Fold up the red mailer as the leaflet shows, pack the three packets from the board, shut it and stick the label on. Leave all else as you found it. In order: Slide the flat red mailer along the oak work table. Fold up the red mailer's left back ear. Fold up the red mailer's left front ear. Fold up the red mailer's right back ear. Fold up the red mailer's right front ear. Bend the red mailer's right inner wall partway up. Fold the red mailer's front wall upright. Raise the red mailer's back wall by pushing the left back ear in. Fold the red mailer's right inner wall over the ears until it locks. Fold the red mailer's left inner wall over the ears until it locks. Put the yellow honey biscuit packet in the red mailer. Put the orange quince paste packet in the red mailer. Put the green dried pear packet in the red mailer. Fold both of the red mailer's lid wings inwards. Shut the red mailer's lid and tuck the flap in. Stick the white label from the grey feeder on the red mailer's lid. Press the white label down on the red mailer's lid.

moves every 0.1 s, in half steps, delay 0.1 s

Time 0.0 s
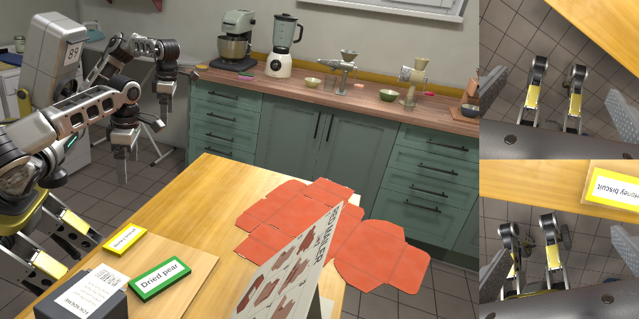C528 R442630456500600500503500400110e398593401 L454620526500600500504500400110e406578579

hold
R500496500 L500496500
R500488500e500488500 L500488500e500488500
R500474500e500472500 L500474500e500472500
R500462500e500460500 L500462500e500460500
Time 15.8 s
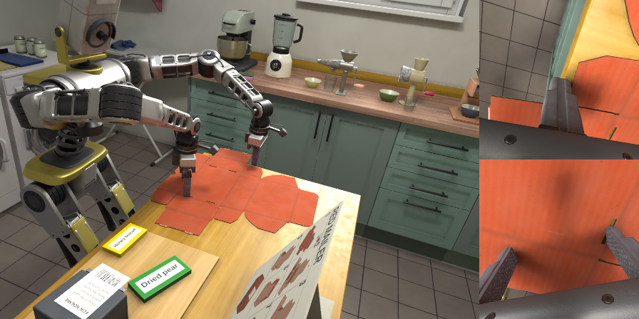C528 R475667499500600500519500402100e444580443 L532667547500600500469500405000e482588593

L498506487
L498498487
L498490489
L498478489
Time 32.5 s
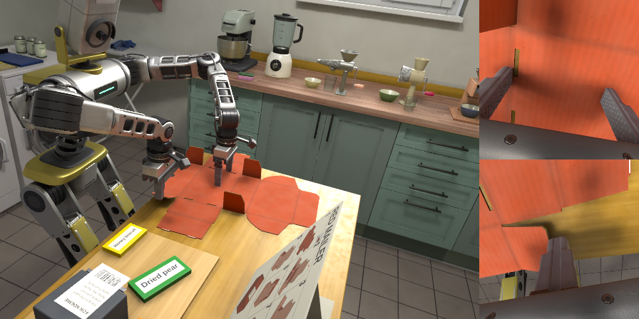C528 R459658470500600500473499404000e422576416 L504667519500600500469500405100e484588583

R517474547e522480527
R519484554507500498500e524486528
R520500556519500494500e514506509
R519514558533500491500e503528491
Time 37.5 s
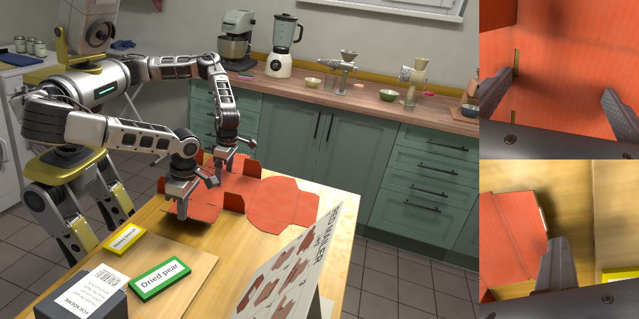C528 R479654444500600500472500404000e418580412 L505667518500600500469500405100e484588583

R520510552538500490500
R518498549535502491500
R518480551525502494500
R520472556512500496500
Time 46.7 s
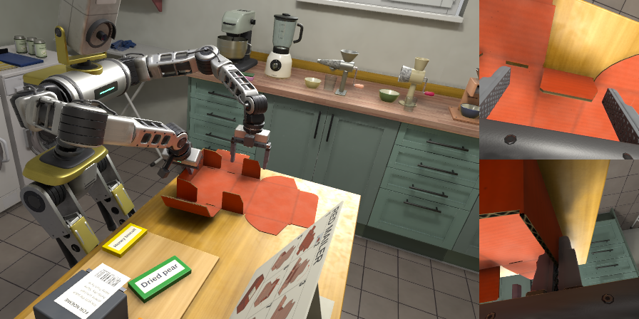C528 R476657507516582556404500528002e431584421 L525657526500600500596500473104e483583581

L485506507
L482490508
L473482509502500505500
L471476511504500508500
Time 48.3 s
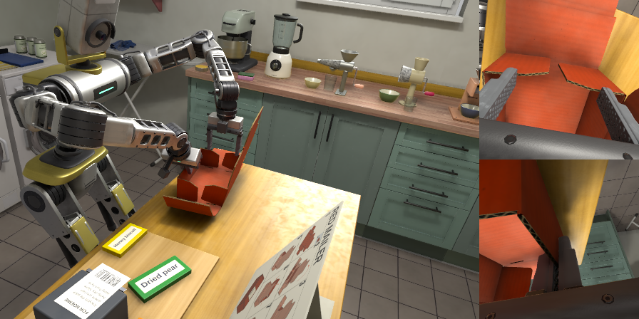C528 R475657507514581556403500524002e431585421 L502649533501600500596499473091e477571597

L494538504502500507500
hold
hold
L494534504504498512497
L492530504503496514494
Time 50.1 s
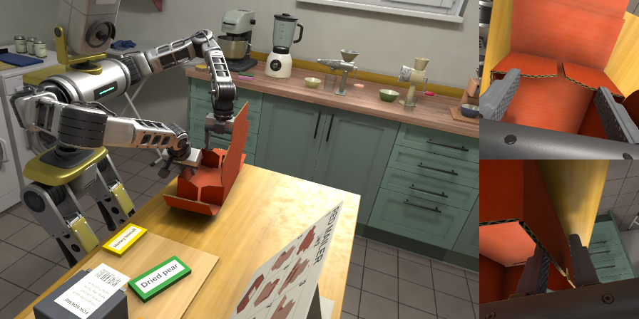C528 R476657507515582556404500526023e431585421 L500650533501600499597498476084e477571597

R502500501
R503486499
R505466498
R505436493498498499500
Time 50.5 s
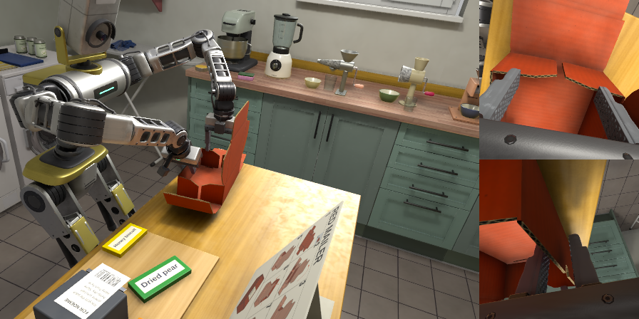C528 R476654507516582555404500527023e430584421 L500650533501600499597498476084e477571598

R501418479497490497497
R498440435490470488500
R494476394485452477497e436514447
R490496373482444474500
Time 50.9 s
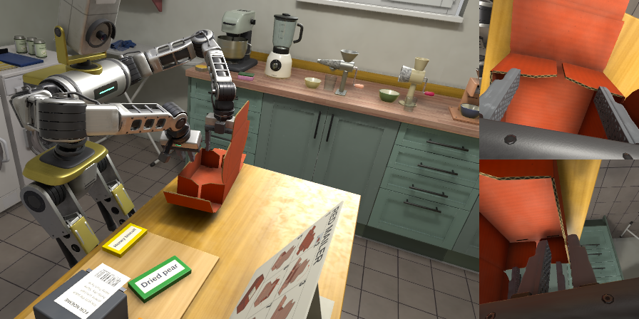C528 R475640497514584553401509513017e424580416 L500650533501600499597498476084e477571598

R492498369480442474495
R494500370480440474500
R496502371480440472500
R502510377485442471500e449516477
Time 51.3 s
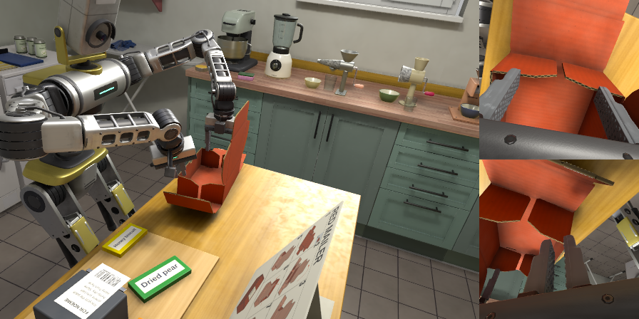C528 R473639469511588546409527468012e409585406 L500650533501600499597498476084e477571598

R514518386492442469500
R528530399501442467500
R538542418510446467500
R538560465525470477500
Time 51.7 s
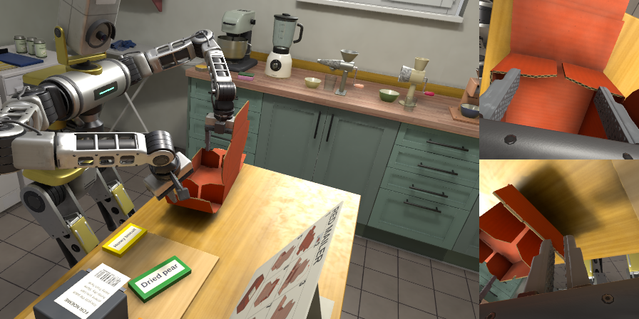C528 R476643446512586549439545435012e400591402 L500650533501600499597498476084e477572598

R534572512538494488500
R525562532535508498500
R515540529525510502500
R508518518512508502500
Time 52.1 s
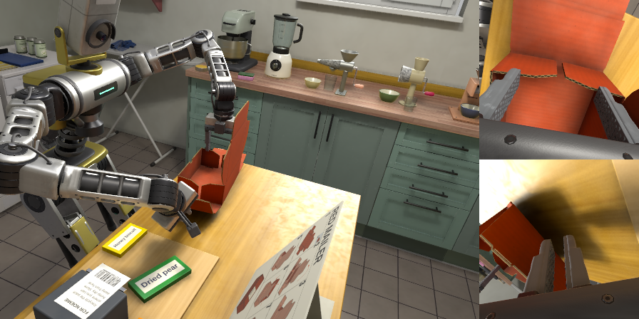C528 R481656448516572568446564445012e403601402 L500650533501600499597498476084e477572598

hold
hold
hold
R504502512497498501500
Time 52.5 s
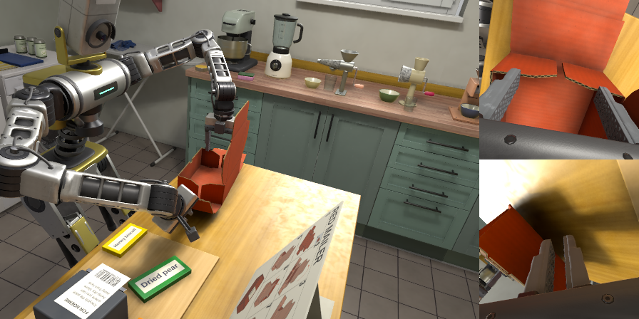C528 R482657449517569570444565449012e403603402 L500650533501600499597498477084e477572598

R506498525494498500511
R508490537491500497500
R510484542491502495538e506478500
R513484545503506492500
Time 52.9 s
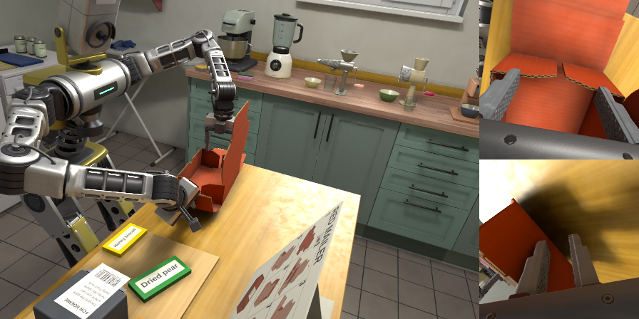C528 R482655454518572567446564445038e404602402 L500650533501600499597499477084e477572598

R517492547516510491516
R517502548526514488500
R516506550530516487500
R516500550520512490500
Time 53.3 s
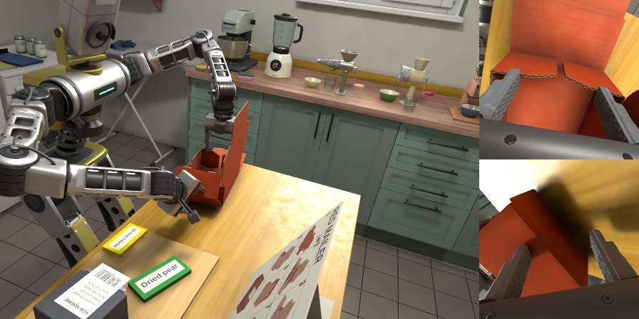C528 R485653465530561573447574459067e403602402 L500650533501600499597498477084e477572598

R516490550506508494505
R516482550494504498500
R515480546487502502500
R515484546480500503500
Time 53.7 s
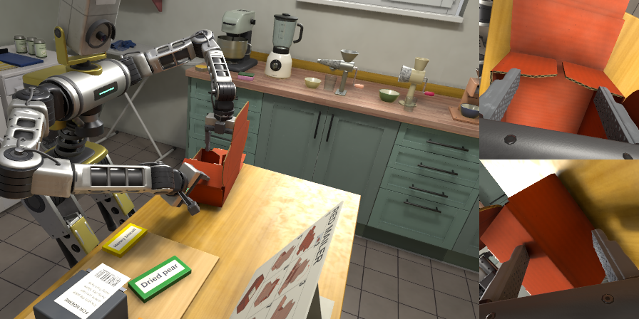C528 R487650475536557573448578464072e404604403 L500650533501600499597498477084e477572598

R514488543474498501500e546440521
R512492536472498501500
R509496527475500499500
R507502515485500499500
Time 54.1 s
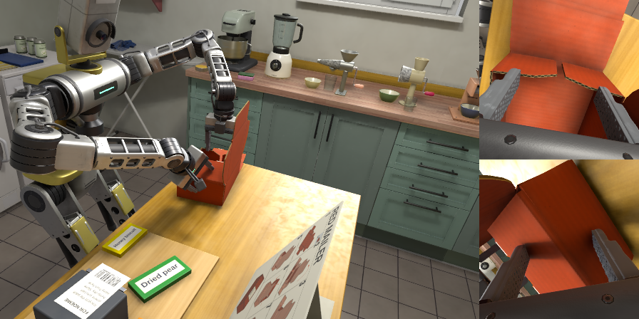C528 R489647483536570562449570450072e413592407 L500650533502600499597498477084e477571598

R505502510496500501500
hold
hold
R505506508492496497497
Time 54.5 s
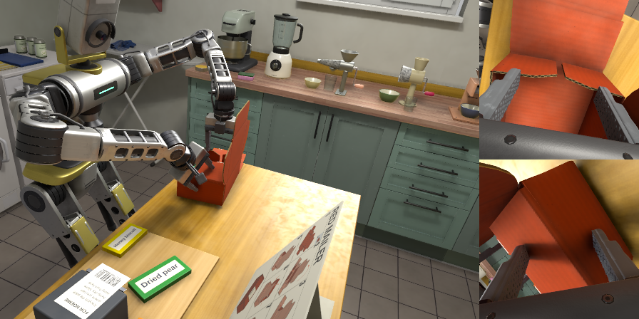C528 R489647484536573558448567447072e416588409 L500650533502600499597498477084e477571598

R507508509481490493500
R509508512471486492500
R510510512465482492500
R510512512461482490500
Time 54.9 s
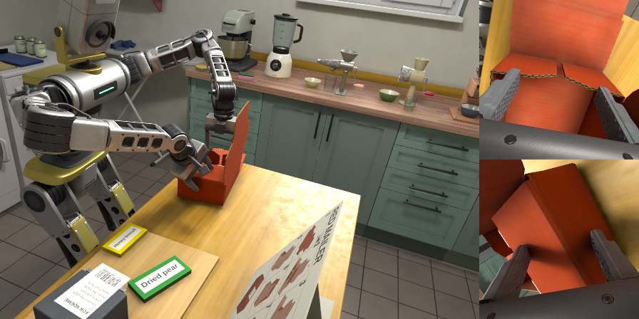C528 R489648485535581547456558432069e419584412 L500650533502600499598498478084e477571598

R511514510459482490495
R510518508459482490500
R511520506459484490494e537464552
R509524503458486491500e537462558 L498536506
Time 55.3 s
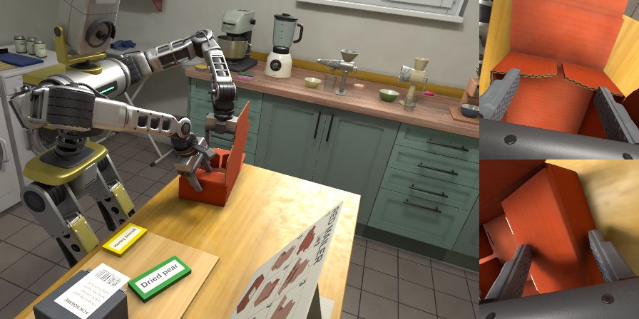C528 R490651485536590524469536412059e427575420 L501650533502600499598498479084e477571598

R510528502458488493491
R508536496457492495500
R508542495457496495490
R505538487456498497491
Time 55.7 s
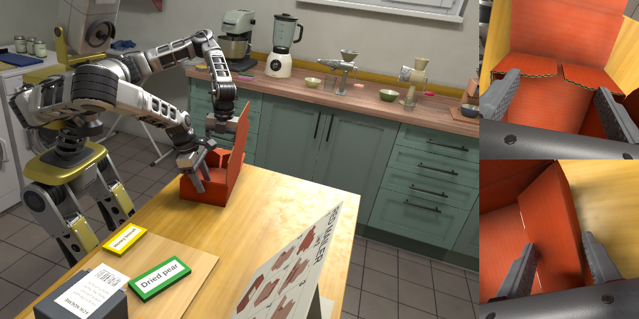C528 R491656484540592497476507403041e434568433 L501650533502600499598498479084e477571598

R502532484460498500491e535508557
R500520481471500502500e521510531
R498516487484500503490e512510515
R498514487e504512499
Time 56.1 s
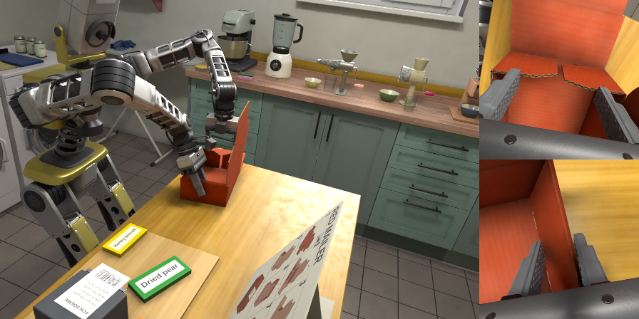C528 R491659481541588475477483404027e441568444 L500649533501600499598499478084e477571598

R504504501502502501500e500500500 L504502499500500500500
hold
hold
R500504500
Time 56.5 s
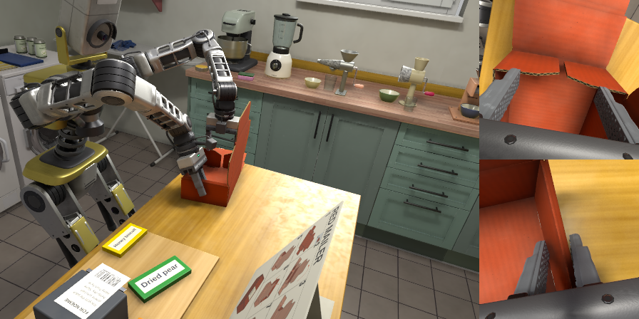C528 R491659481541588476477484404025e440568444 L501649533501600500598499479084e477571598

hold
hold
R501506498497498501495 L502506501
R502508494495498502500 L502508501
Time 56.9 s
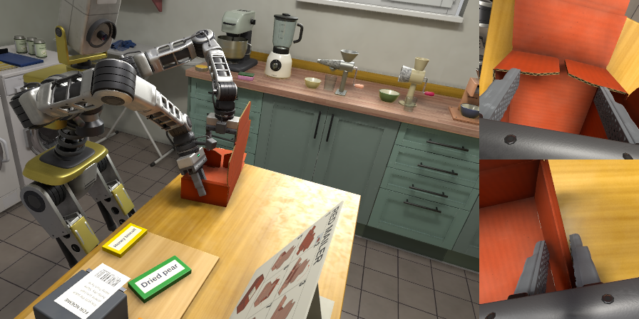C528 R491659481541588476477484404025e440568444 L501649533501600500598499478084e477571598

R503510492495498502500
R503514491497498503493e503518491
R503514491506498502500e498522476
R502516494513500498493
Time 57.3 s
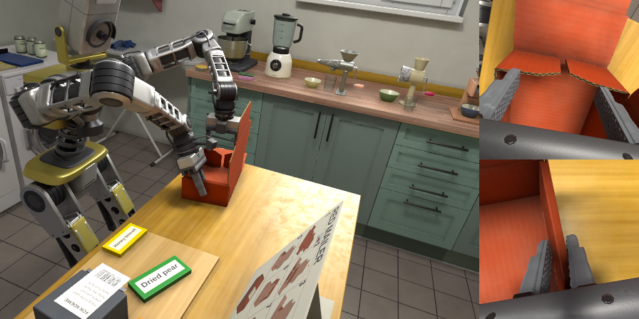C528 R492659481542588477481484403018e440568443 L501649533501600499598499479084e477571598

R504516495520502497500
R504516495520502499500
R502516494511502500500
hold
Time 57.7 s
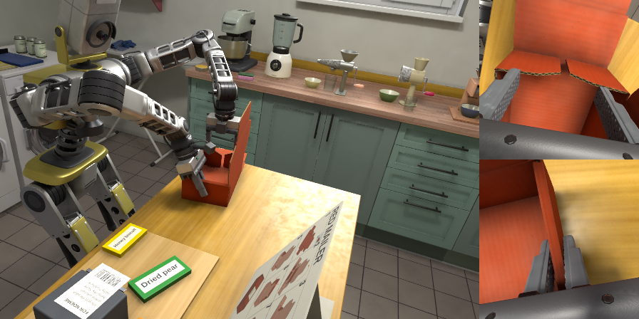C528 R492660481544589491481500402012e437571435 L501649533501600499598499479084e477571598

L501508503
hold
hold
hold
R500500500500500500500 L500500500500500500500
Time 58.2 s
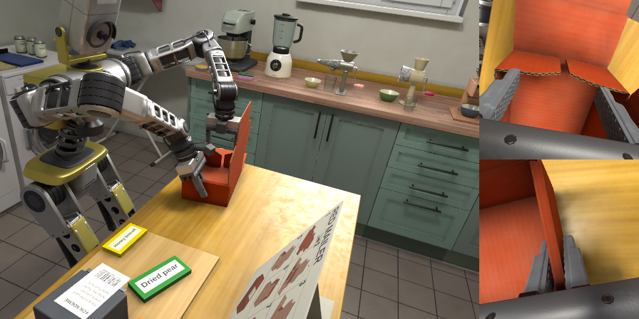C528 R492660481544589491480500402012e437572434 L501649533501600499598499479084e477571598

hold
L503502499
hold
hold
R501502498 L500504500
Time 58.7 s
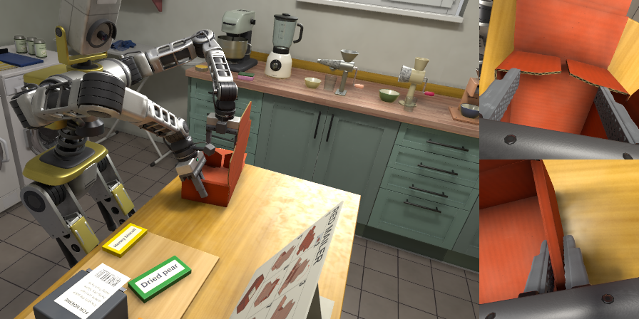C528 R492660481544589491480500402012e437572434 L501649533501600499598499479084e477571598

R501504496 L501506503501500498500
hold
hold
R501504496
hold
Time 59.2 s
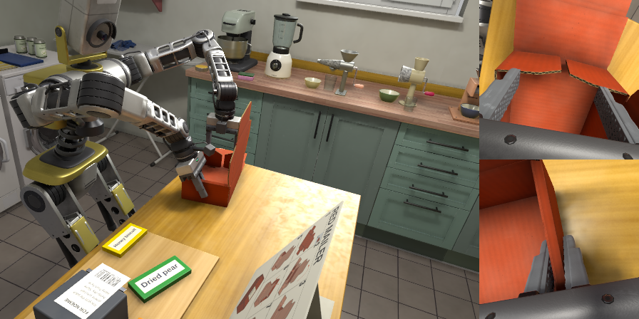C528 R492660481545589491480500402011e437572434 L501649533501600500598499479084e477571598

hold
hold
R500500500500500500500 L500500500500500500500
hold
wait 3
